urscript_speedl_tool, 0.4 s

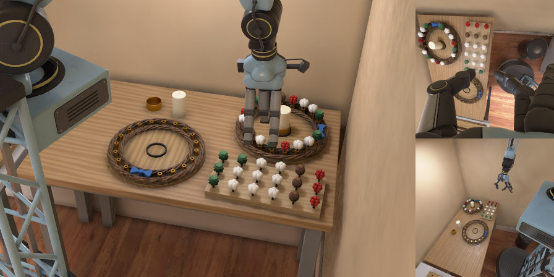R 158 862 1167, 13 98 14, -19 16 -97, 39, tips 0 -32 176, 30 125 157, 0 30 178, -30 125 157. Base. Camera 1271, 1 64 77, 100 -1 0

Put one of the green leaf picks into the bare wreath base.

speedl(in_tool([-0.120, -0.087, -0.004, -0.07, -0.13, -0.53]), a=5)
rq_move(190)
set_thumb([0.000, 0.000, 0.000])
set_index([0.000, 0.000, 0.000])
set_middle([0.000, 0.000, 0.000])
set_ring([0.000, 0.000, 0.000])
set_base([0.000, 0.000, 0.000])
